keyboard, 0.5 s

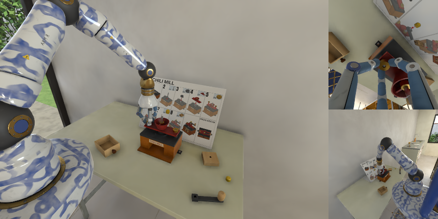R -65 400 622, 1 100 -1, 98 -1 -21, 20, tips 0 -17 145, 16 12 146, -16 4 145. Base. Camera 530, 2 47 88, 100 -3 0

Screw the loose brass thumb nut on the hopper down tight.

> d1 w1 q2 x16 thumb 0 3 -3 index -1 -5 -3 middle 6 0 -3
